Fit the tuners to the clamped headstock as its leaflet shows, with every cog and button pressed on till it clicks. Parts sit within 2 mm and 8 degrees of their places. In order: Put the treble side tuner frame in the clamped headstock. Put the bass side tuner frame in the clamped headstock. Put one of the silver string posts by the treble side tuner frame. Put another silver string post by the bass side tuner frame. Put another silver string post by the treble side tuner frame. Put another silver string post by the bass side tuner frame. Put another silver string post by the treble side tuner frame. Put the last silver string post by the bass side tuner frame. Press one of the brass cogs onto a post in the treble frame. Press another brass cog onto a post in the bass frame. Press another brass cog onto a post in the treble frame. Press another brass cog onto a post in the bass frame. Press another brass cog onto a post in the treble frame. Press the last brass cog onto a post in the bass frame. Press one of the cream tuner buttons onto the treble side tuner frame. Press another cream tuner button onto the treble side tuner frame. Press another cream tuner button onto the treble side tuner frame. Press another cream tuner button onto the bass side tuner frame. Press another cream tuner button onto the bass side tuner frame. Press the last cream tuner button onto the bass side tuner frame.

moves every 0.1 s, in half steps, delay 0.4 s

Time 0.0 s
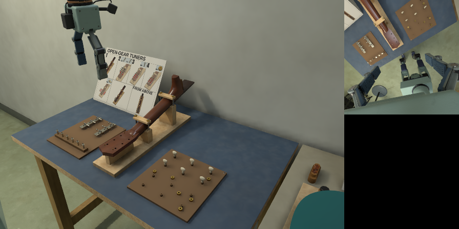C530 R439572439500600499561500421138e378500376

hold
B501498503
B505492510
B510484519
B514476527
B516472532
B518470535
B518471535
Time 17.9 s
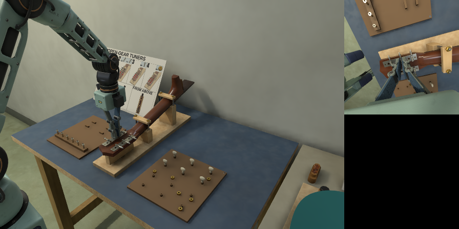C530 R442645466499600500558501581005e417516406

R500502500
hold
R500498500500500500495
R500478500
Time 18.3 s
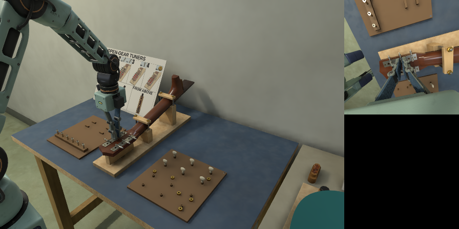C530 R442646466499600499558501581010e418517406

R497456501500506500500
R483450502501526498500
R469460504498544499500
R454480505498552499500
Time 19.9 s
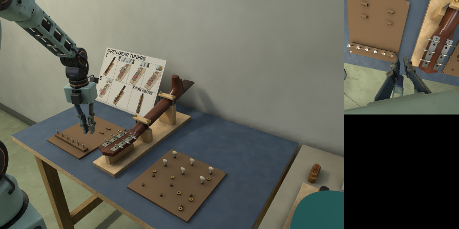C530 R415642470500600499598500483014e399513406

R486534501502518501500
R495520502500506500500e489510512
hold
R498500499
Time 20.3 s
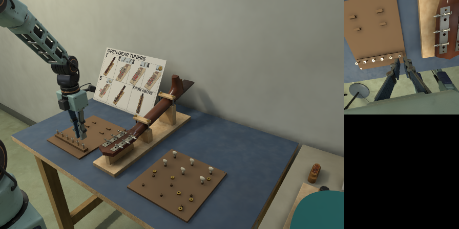C530 R406649471500600500584500446014e393516411

hold
R500500500
hold
hold
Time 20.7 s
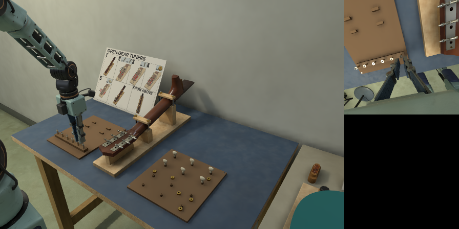C530 R404653471500600500581500441014e390518413

R502512501
R502522501
R502524501
R502520501
R502512501
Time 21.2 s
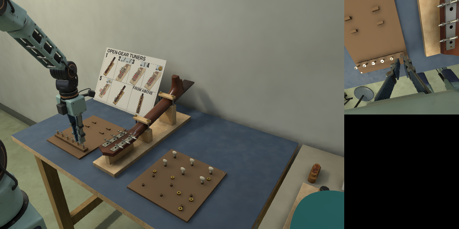C530 R404653471500600500581500442014e391518413

hold
hold
R500500500500500500486
hold
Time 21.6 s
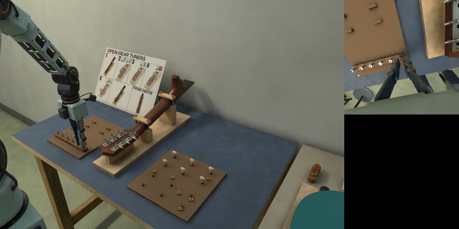C530 R405658471500600499581500442014e391520416

hold
hold
hold
hold
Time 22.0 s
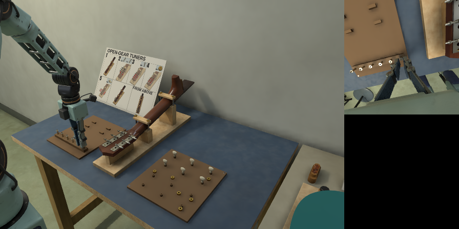C530 R405658472500600500581500442009e391520417

hold
hold
R500478500
R503452499
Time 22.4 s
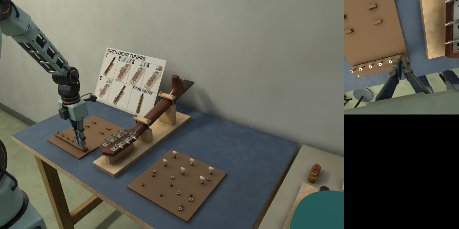C530 R405658472500600500581500442002e391520417

R514432496
R531426494
R557428492
R579436488
R593448487
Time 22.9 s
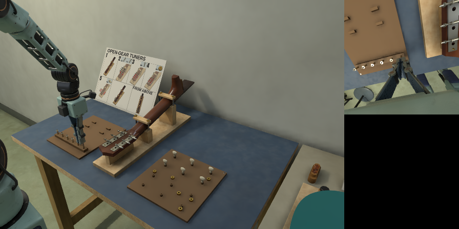C530 R405653471500600500581500442002e391518414

R600460483
R604474483
R606486484
R601500486
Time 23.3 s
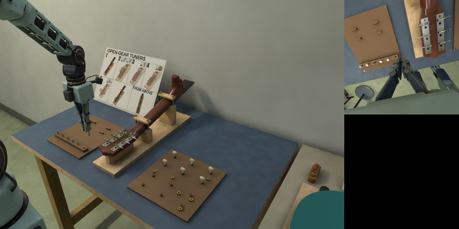C530 R416637470500600500581500442002e395512404

R590512485
R559522491
R531526496
R509516500
